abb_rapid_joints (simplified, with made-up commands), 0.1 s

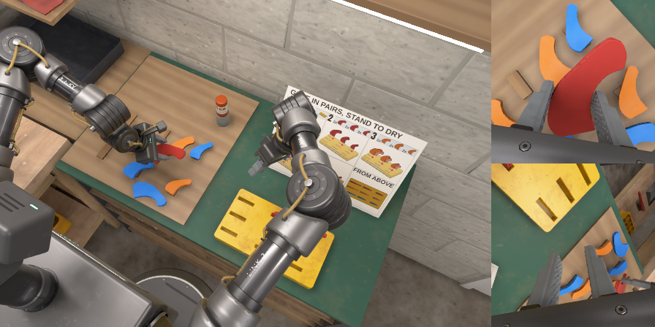R joints 106 14 -121 67 -70 57 75, 553 -139 194, -42 33 -84, -81 28 52, 28. L joints 103 29 -114 129 -62 -29 -46, 493 160 126, 42 -16 -89, -72 -65 -23, 45. Torso joints 775. Base. Camera 160 -327 1116, 38 22 -90, 51 -86 1
T_ROB_R: MoveAbsJ [105.8,14.2,-120.9,66.7,-70.1,57.2,75.3], v10, fine, tool0;
T_ROB_R: g_MoveTo 27.6;
T_ROB_L: MoveAbsJ [102.7,29.2,-114.3,129.2,-62.4,-28.5,-45.5], v10, fine, tool0;
T_ROB_L: g_MoveTo 45.1;
Set_torso [775.3];
Set_base [0.0,0.0,0.0];

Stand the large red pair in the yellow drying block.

T_ROB_R: MoveAbsJ [104.3,9.0,-123.5,57.1,-69.9,68.1,77.7], v400, fine, tool0;
T_ROB_L: MoveAbsJ [102.2,21.8,-113.1,126.9,-61.2,-34.8,-45.4], v400, fine, tool0;
T_ROB_L: g_MoveTo 41.5;
